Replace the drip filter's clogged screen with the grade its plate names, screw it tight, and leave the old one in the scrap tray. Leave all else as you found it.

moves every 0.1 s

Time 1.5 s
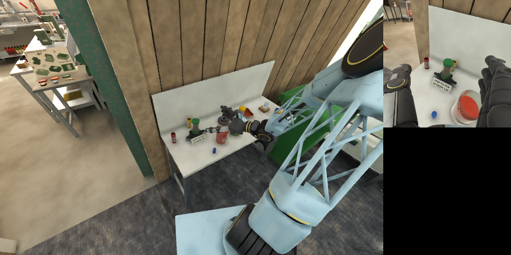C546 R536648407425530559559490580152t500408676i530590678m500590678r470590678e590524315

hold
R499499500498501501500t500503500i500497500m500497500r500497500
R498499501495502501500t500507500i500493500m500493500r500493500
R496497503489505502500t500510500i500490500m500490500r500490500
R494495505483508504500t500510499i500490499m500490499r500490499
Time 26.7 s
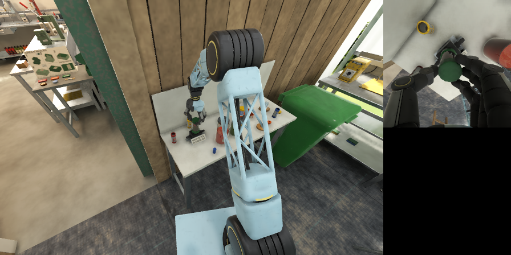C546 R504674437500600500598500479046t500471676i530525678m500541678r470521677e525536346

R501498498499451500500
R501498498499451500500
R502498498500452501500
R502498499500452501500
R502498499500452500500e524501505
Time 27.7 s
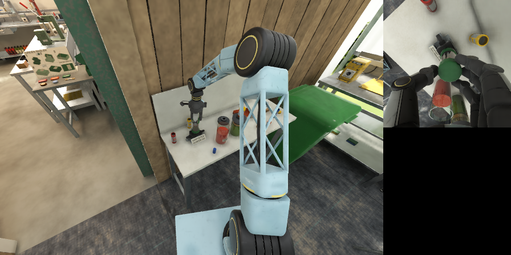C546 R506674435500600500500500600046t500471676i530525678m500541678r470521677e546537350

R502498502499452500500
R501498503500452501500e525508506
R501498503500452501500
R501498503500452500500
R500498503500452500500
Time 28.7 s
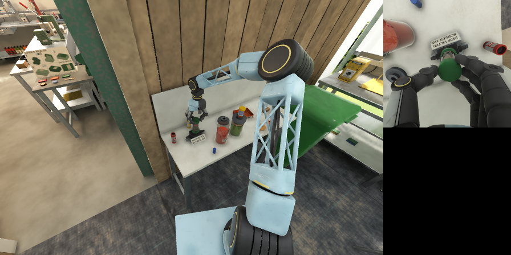C546 R507673437500600500402500480046t500470676i530525678m500540678r470521677e568548357

R497498502500453500500e519516508
R497499502500453500500
R497499501500454500500
R496499501500454500500
R496499500500454500500e516517508
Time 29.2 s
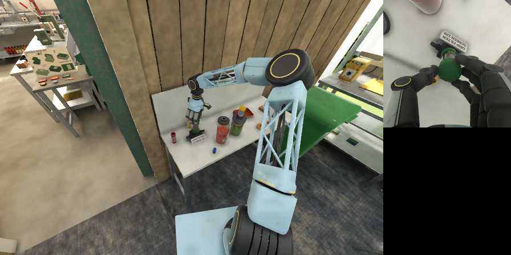C546 R506673438500600500451500413046t500470676i530525678m500540678r470521677e577555361

R496499500500454500500e516518508
R496499499500454500500e515517507
R497499499500453500500
R497499498500453500500
R497499498500455500500
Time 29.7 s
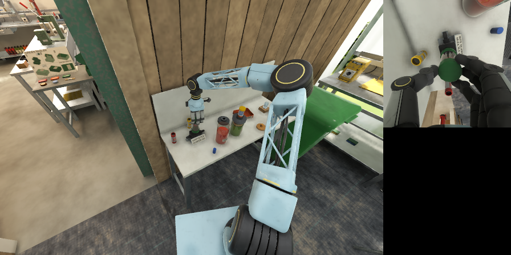C546 R505673438500600500533500406046t500471676i530525678m500541678r470521677e585564364

R498500498500461500500e511516505
R499500499500470500500
R500500499500483500500
R500500499500494500500
hold
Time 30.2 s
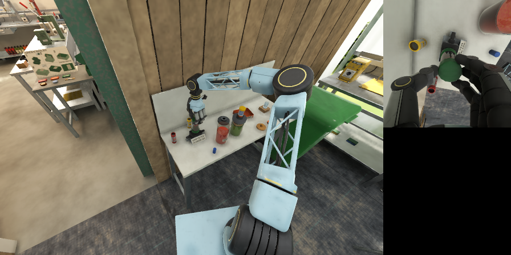C546 R505673437500600500565500424046t500471676i530525678m500541678r470521677e589569366

R500500500
R500498500500501500500
R500492500500506500500
R500484501500513500500
R501469501500524500500
R502456501500534500500e491471484
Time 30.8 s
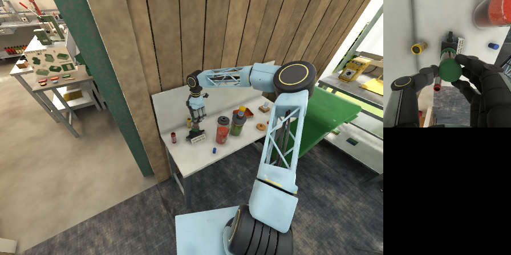C546 R505666438500600500549500413046t500471676i530525678m500541678r470521677e587564363

R502447499500542500500e489465479
R502448497500547500500e486463477
R502462491500547500500
R502477484500546500500
R503489479500545500500
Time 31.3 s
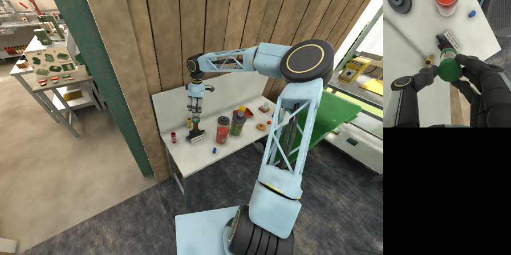C546 R506644434500600501470501405046t500471676i530525678m500541678r470521677e581545351

R502495475500545500500
R502499473499545500500
R502500472499545500500e487474474
R502501472500545500500e486475473
R501501471500546500500
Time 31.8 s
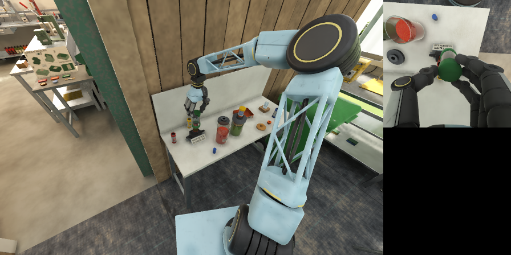C546 R507644420501600501409501458046t500471676i530525678m500541678r470521677e573530336

R500502471500546501500
R500503472500546501500
R501506474499547500500t500516495r500495498
R500507475499547500500
R499510478500546500500e483489483
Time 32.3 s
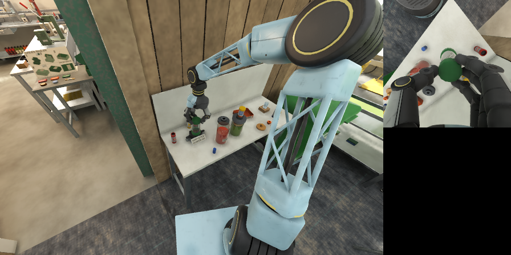C546 R507647406500600500409500541046t500471676i530525678m500541678r470521677e561519322

R499512481500546500500
R499515484500545501500
R498517488500544501500
R498519489500544500500
R498521493500543500500
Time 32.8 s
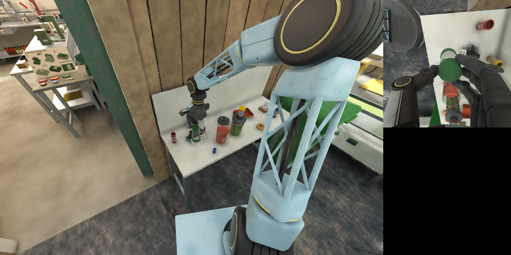C546 R506655398500600500469500595046t500471676i530525678m500541678r470521677e553516318

R497524496500542500500
R498526497500542500500
R498527498500542500500
R498528500501543501500e487507515
R498529501501543500500e486508516
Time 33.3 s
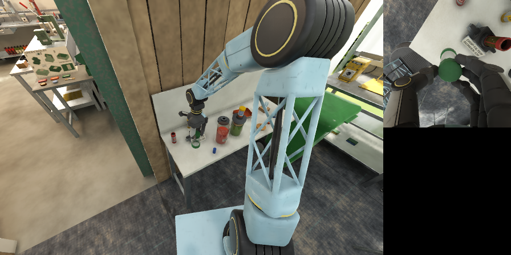C546 R505669397500600500545500589046t500471676i530525678m500541678r470521677e545519324

R499530501500544500500
R497530501500545500500
R498530501501546500500
R499531502501546500500
R500525502501537500500
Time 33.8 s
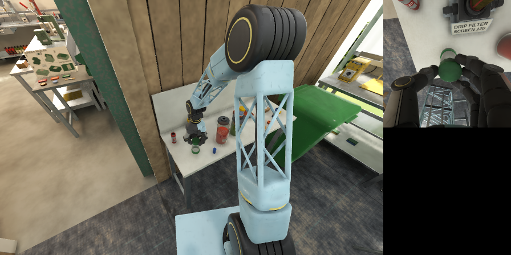C546 R504686397500600500596500527046t500471676i530525678m500541678r470521677e533525333

R500516502501525500500
R500507500501513500500
hold
R500500500
hold
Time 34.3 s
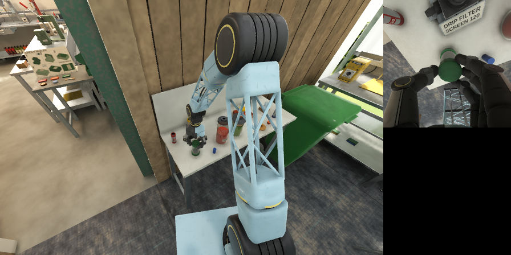C546 R504690398500600501600500503046t500471676i530525678m500541678r470521677e529527335

R500500500500500500500
R500501500
R500503500
R500505500
R500505500
R500500500
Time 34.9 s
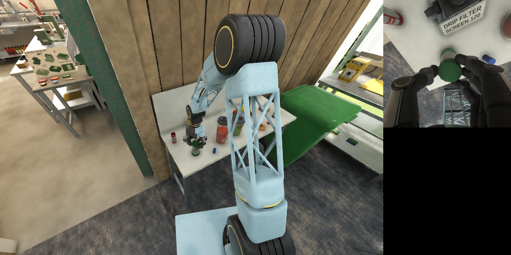C546 R504691398500600501600500503046t500471676i530525678m500541678r470521677e529528336

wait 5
Rt500513496i500494498m500491499r500497499
Rt500505499i500498500m500497500r500499500
Rt500499500i500501500m500501500r500501500
hold
Rt500499500r500501500
Rt500499500i500501500m500501500r500501500
Rt500497500i500503500m500503500r500503500
Rt500492500i500509500m500507500r500510500
Rt500489500i500516500m500509500r500519501
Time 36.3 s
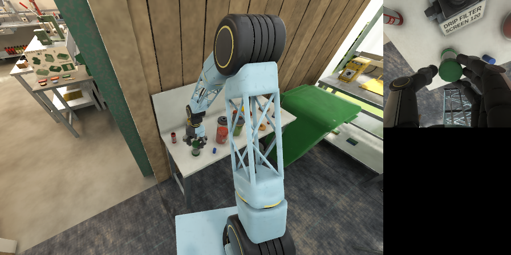C546 R504691398500600501600500503056t500466676i530529678m500545678r470525677e529527336

Rt500490500i500519500m500509500r500523501
Ri500513499m500505500
Ri500503500m500501500r500505500
R500499500t500496500i500499500m500502500r500501500
R500494500501500500500t500494500i500501500m500504500r500501500
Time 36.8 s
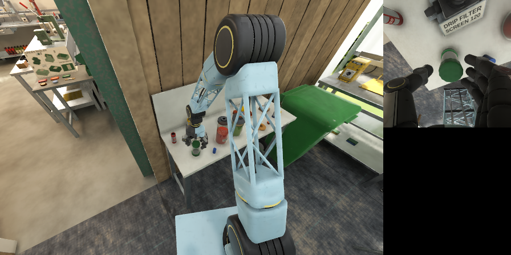C546 R504691398500600501600500503073t500456676i530545678m500553678r470545678e529527336

R501486500502500501500m500503500r500502500
R501473500505500501500m500501500
R502462503509499502500t500502500i500498500m500499500r500499500
R503458513516497503500t500505500i500495500m500495500r500495500
R507461526522495503500m500492500
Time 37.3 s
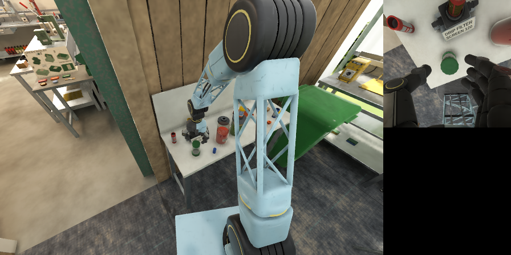C546 R505676401497599515600502505077t500454676i530544678m500554678r470545678e532518322

R508472535525494503500i500496500m500490500r500495500
R507483538526493502500t500502500m500489500
R504495532522494500500t500504500i500498500m500500499
R500502522516496500500t500501500i500499500m500499500
R499506516512498500500m500497500
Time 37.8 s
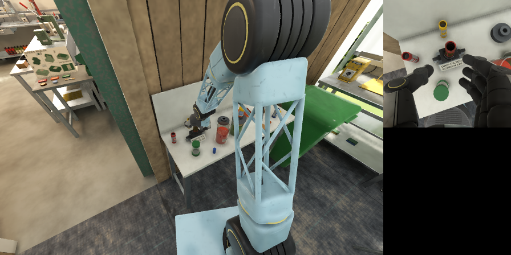C546 R507668418490586551599501517064t500458676i530541678m500546678r470541678e527516316

R500508516511498499500m500495500
R500508516511497499500t500501500m500499500
R499515520510498498500t500505500i500496500m500498500r500496500
R499526525508499498500i500495500m500495500r500495500
R497529524505499499500
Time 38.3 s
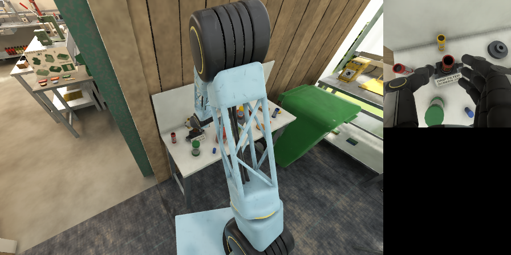C546 R506675428490576564598496520056t500461676i530538678m500541678r470538678e513524324

R497524518m500495500
R500516511t500500499
R498512508500500499500t500501500
R498508505
hold
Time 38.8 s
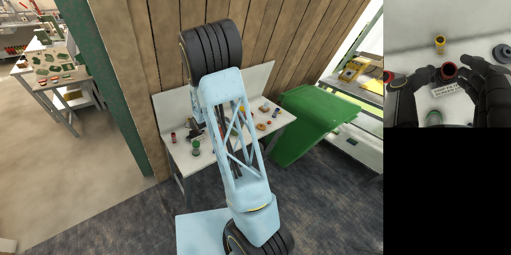C546 R505684434490575565598495521050t500462676i530536678m500536678r470536678e508531333

hold
Rt500501500m500499500
R501499500t500504500i500496500m500495500r500496500
Rt500508500i500492500m500492500r500492500
Rt500510500i500490500m500490500r500490500
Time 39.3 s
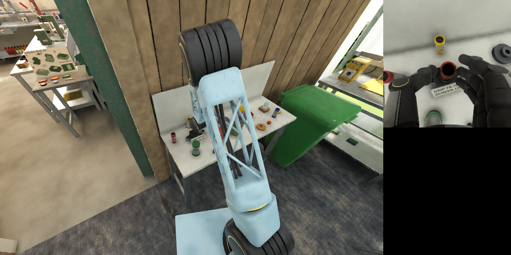C546 R506684435490575565598495521039t500468676i530531678m500530678r470531678e508531333

R500493500t500511500i500489500m500489500r500489500
R500484500t500511500i500489500m500489500r500489500
R503470503500501500500t500502499i500500499m500499499r500500499
R507459509500502499500t500504498i500502499m500497498r500502499
R515458522499504498500t500506497i500502499m500495497r500502499
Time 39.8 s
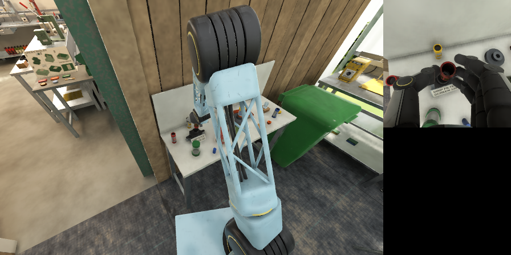C546 R508670437492575566598494519029t500474676i530524677m500527679r470524677e513525326

R523463534498507496500
R529470542498508495500t500506498i500497500m500492498r500497500
R531474544498508495500
R536478543498508496500i500498500
R539483543498507497500
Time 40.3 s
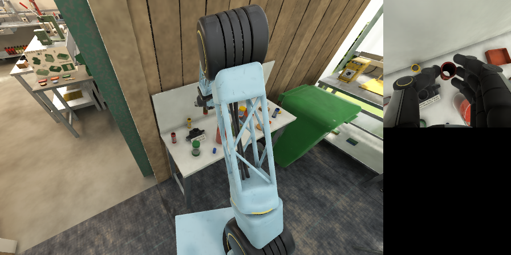C546 R524656459507578562599487505029t500475675i530521677m500527678r470521677e517525328

R542488540499505498500m500491498
R546493538499503499500e524512526
R550499535e528513526
R551504532500499501500e533514526
R551507528500498502500e537515525
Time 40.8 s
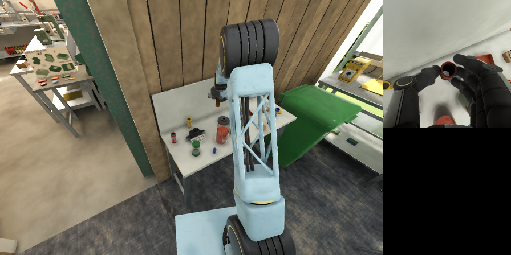C546 R549655478509579560599487503029t500475675i530521677m500527679r470521677e531531342

R549509526500498502500e539515523
R550512524500497502500e542517522
R552514523501496503500e544520522
R554517522501496503500e543522521
R553519520501497503500e546524519
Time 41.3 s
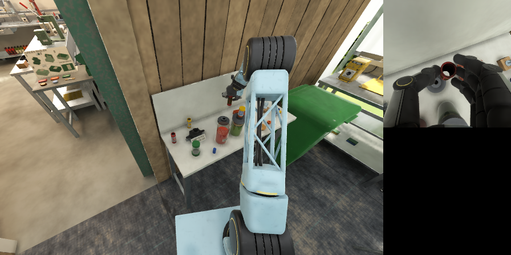C546 R576662491502580560599491508029t500475675i530521677m500527679r470521677e551541354

R551523517502498503500
R552526514502499503500
R551530511503500502500
R549534508503500502500
R544536503504502501500
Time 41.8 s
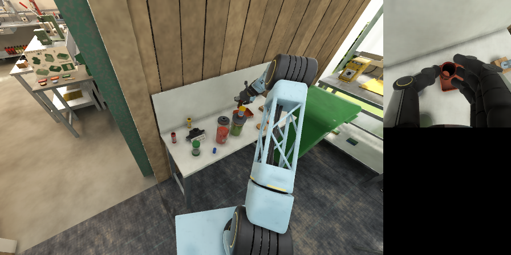C546 R603677497498578563599495509028t500475675i530521677m500527679r470521677e577556361

R539536499504503501500
R527529497504503500500
R517520497503502500500
R508510498
R502504499
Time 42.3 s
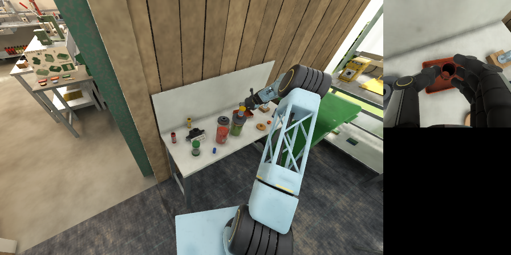C546 R613688497500575566600495505028t500475675i530521677m500527679r470521677e593566361

hold
hold
hold
R500501500
R501504500
R501505500
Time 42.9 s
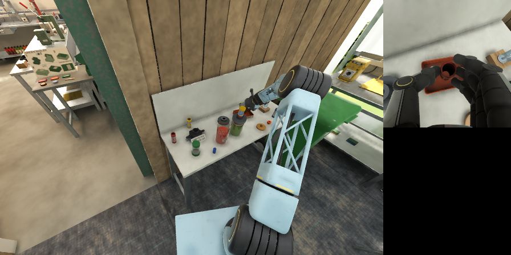C546 R614689497500575566600495505028t500475675i530521677m500527679r470521677e594566362

R500506500
R499505500
R499505500
R500504500
R500505500
